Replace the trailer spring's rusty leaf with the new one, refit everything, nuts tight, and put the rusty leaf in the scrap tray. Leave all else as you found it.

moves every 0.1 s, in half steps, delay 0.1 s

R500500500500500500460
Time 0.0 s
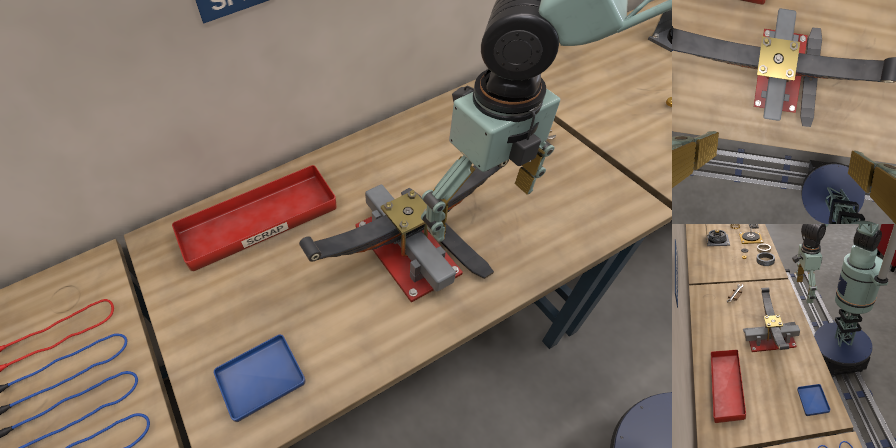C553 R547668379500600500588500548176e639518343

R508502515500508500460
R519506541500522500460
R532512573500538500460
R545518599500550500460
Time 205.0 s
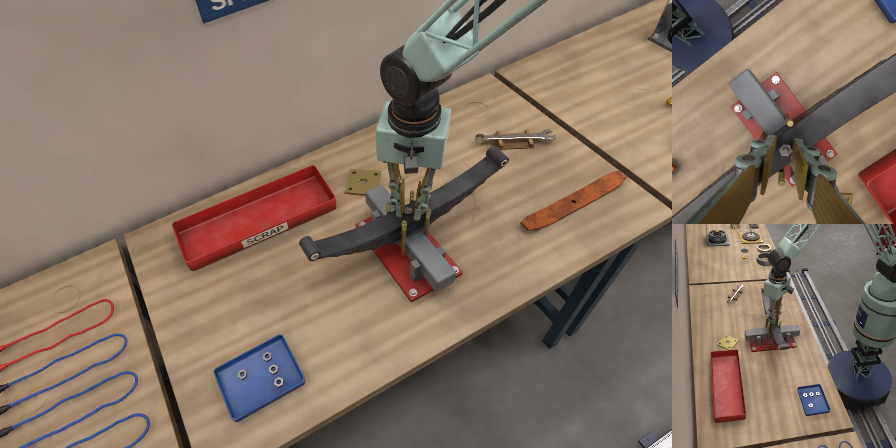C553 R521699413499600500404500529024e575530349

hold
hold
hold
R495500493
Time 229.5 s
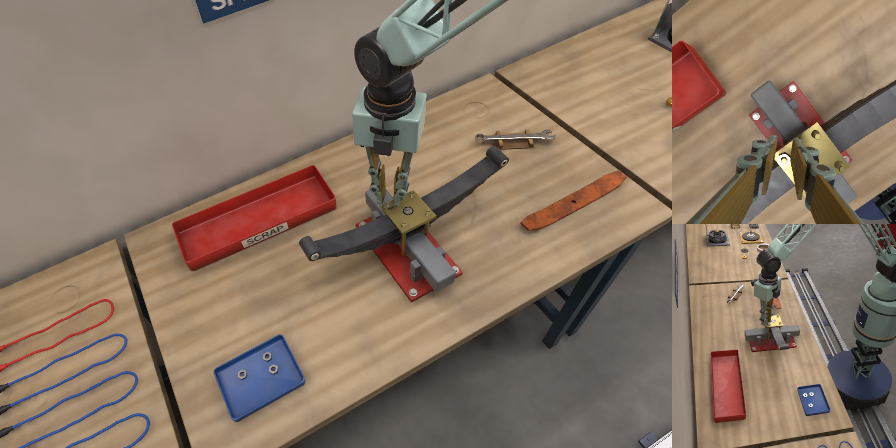C553 R509697416500600499596499471024e568535350

R493500449
R511500479
R525500528
R522500558
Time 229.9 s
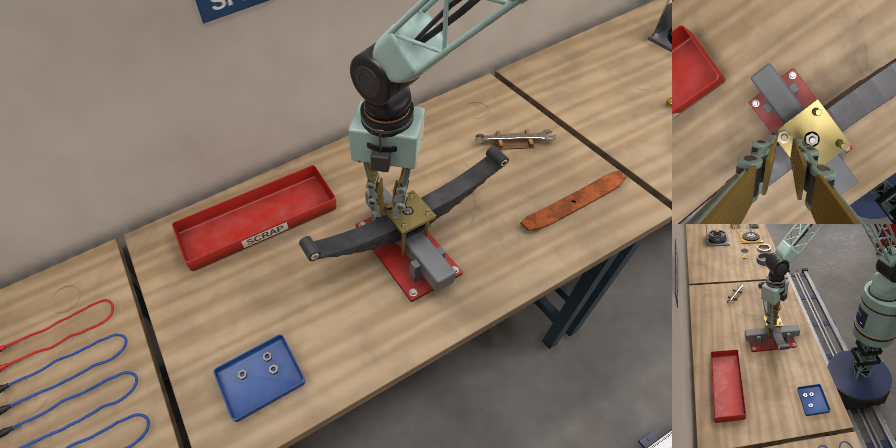C553 R510697411499600501596501471024e569532347

R507500551
R489500519
R475500472
R475502444
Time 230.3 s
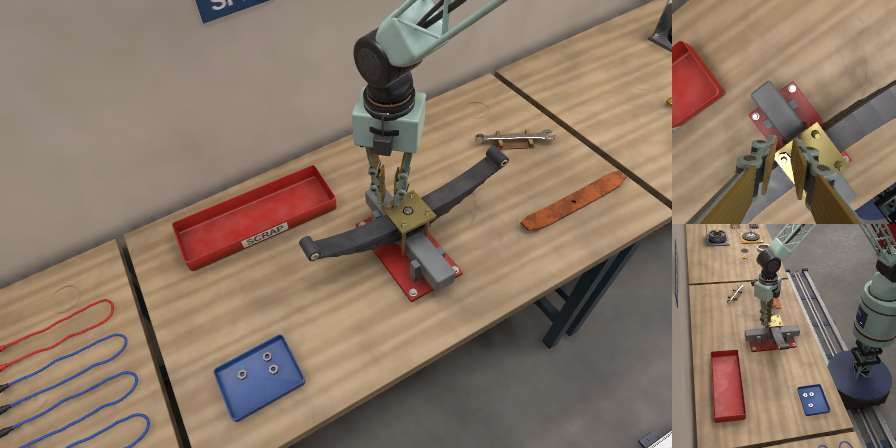C553 R510697416500600499596499471024e568535351

R478500453
R487500480
hold
hold
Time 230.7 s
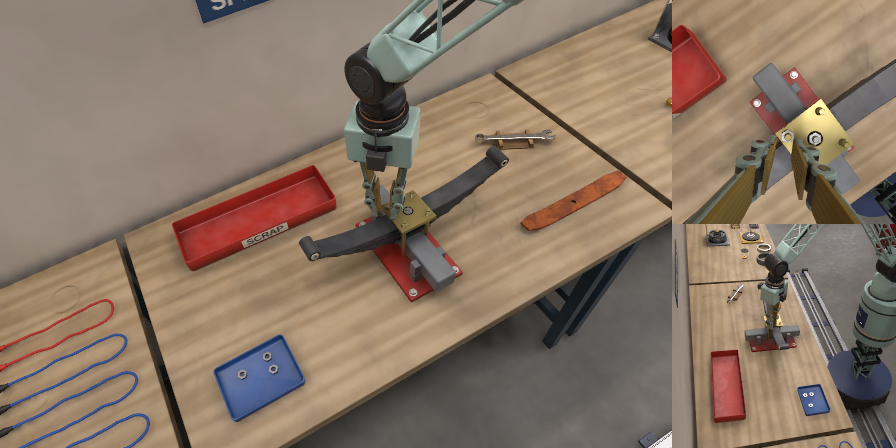C553 R507697409501600500596499470024e567533347

hold
hold
R508500501
R520500503
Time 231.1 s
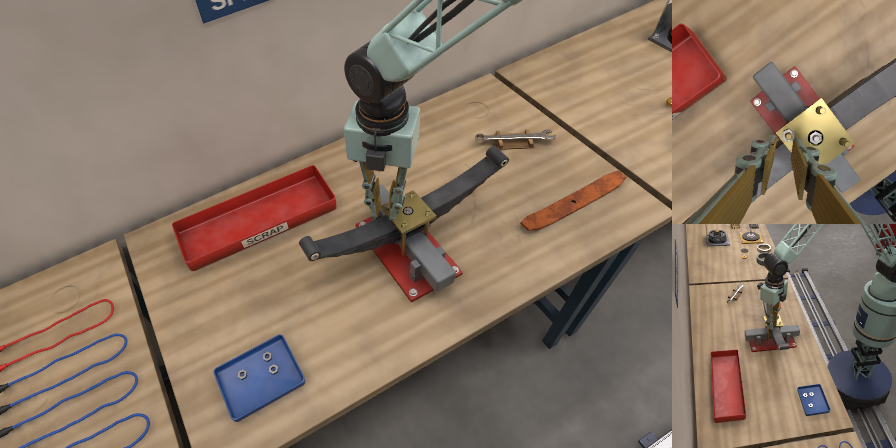C553 R508697409501600500596499470022e567533347

R526498530
R520498557
R507502551
R489502521
